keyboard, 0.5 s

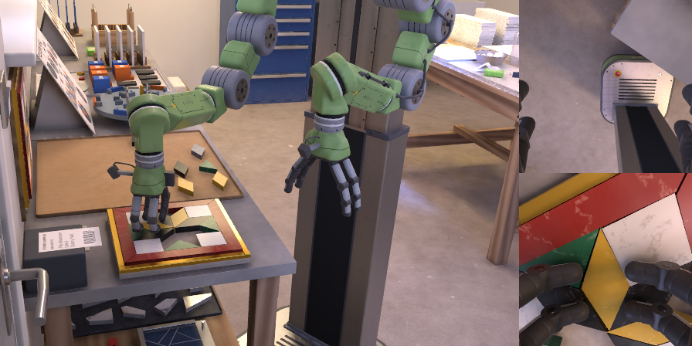R -206 652 1187, 0 100 1, 10 -1 100, 31, tips 18 -24 131, 18 23 131, -18 23 131, -18 -22 131. L 156 545 1152, 0 100 0, -76 0 65, 126, tips 18 74 147, 18 -74 147, -18 -74 147, -18 74 147. Base. Camera 682, 2 40 92, 100 -5 0

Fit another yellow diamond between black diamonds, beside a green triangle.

R> d1 r11 z2 ring 0 -1 1
